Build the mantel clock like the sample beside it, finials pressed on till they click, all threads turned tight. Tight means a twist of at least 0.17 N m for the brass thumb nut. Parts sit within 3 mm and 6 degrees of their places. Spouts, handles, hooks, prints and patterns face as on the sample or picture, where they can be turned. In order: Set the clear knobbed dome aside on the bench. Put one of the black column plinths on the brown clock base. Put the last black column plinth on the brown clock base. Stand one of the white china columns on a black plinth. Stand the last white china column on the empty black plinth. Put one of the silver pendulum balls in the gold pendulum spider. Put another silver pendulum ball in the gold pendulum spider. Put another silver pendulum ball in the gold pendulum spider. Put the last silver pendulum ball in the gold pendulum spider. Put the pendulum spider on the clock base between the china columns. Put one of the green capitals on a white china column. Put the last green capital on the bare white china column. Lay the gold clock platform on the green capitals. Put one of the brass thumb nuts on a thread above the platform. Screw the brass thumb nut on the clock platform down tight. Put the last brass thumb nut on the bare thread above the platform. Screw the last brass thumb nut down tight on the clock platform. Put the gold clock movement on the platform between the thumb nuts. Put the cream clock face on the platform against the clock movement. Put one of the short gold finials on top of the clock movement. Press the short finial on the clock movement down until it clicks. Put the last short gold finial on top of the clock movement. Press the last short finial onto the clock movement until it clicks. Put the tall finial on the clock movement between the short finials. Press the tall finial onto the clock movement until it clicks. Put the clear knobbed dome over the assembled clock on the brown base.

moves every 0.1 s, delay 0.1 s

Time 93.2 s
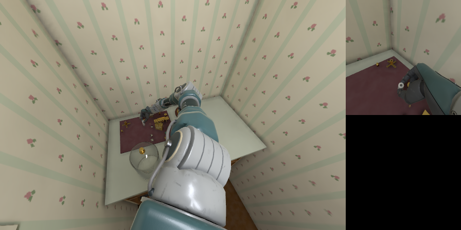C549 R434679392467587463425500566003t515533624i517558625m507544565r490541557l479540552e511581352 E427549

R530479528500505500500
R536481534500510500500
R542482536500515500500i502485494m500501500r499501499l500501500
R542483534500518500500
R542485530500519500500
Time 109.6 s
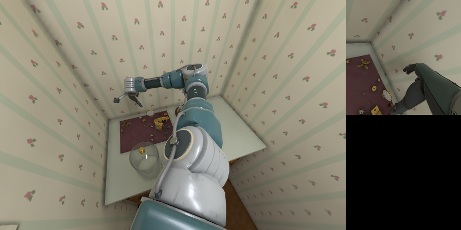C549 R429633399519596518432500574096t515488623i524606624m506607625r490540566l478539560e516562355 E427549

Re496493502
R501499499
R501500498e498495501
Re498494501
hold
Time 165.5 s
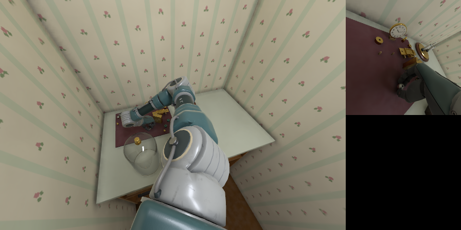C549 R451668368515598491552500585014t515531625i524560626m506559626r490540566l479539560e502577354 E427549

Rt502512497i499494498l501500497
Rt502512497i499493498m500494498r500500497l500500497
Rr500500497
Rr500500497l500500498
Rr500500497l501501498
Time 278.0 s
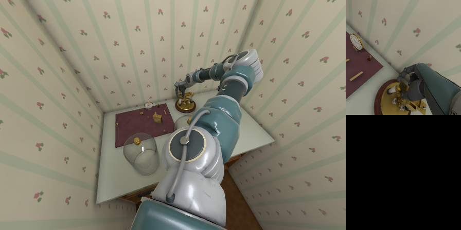C549 R506640426500600500452500587007t502532625i531562625m507545570r490541564l478540557e550547342 E427549

Rt512518496i492484494
Rt513512498i494489496
Rt513512497i495490496
Rt513513496i495489495
Rt512514495i494489495
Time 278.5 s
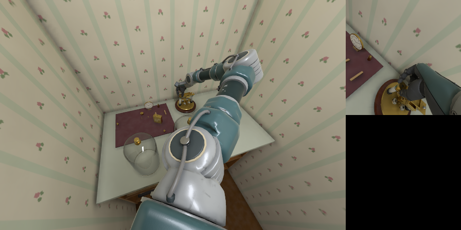C549 R506640426500600500452500587003t507533625i526558625m507545570r490541564l478540557e550547342 E427549

Rt512516494i494488494
Ri494487494
Rt510518493
Ri497486495
hold
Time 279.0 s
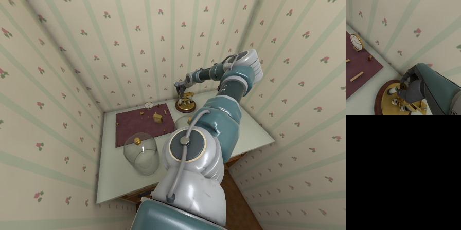C549 R505640426500600500451500587007t517531625i518561625m507545570r490541564l478540557e550547342 E427549

Rt498496500i498506501
Rt496493500i499508501
Rt494493500i501507500
Rt490497500i506503500
Rt487502500i512498500
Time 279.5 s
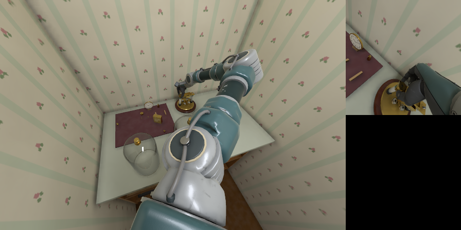C549 R506640426500600500452500587016t515526624i516569625m507545570r490541564l478540557e550547342 E427549

Rt485506500i514494500
Rt490508500i510493500
Rt499511500i501490499
Rt508516498i494485496
Rt512519496i492483494
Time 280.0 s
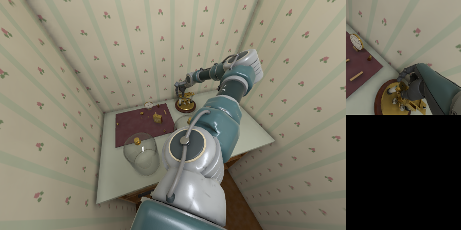C549 R506640426500600500452500587004t502533625i530559625m507545570r490541564l478540557e550547342 E427549

Rt513512498i494489496
Rt513512497
Ri494489495
Rt512514495i494488494
Rt512515494i493488494
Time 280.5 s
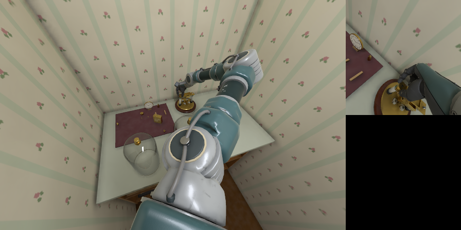C549 R506640426500600500452500587004t507532625i526559625m507545570r490541564l478540557e550547342 E427549

Rt512517493
Rt511518493i495486494
hold
Rt508519494i499484495
Rt500498500i498503501
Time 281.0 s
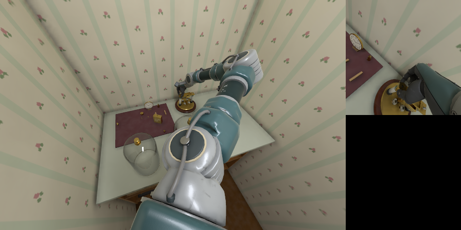C549 R506640426500600500451500587008t516531624i517563625m507545570r490541564l478540557e550547341 E427549

Rt499495499i499506500
Rt498495500
Rt494496500i503504500
Rt489500500i510500500
Rt485505500i514495500
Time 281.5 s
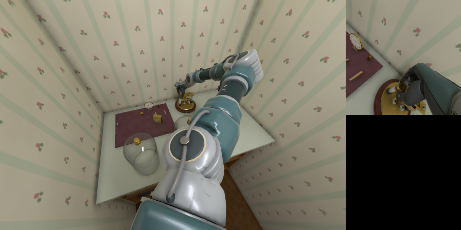C549 R506640426500600500452500587017t513525624i518569625m507545570r490541564l478540557e550547342 E427549

Rt487508500i512493500
Rt495510500i504491500
Rt505514499i496487498
Rt511519497i492483495
Rt514513498i494488496
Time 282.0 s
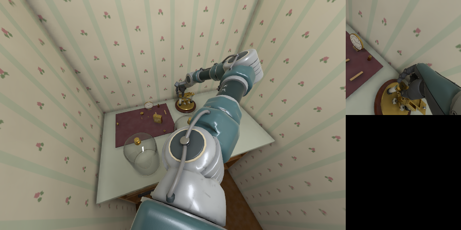C549 R506640426500600500452500588002t503534625i528558625m507545570r490541564l478540557e550547342 E427549

Ri494489495
Rt513512497
Rt513513495i494488494
Rt512515494i494487494
Rt511516494i494487494
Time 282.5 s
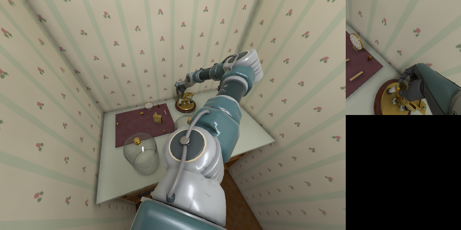C549 R506640426500600500451500587005t510532625i525560625m507545570r490541564l478540557e550547342 E427549

Rt510517493i495486494
Ri496485494
Rt507519493
Rt499499499i496502500
Rt497496500i498505501
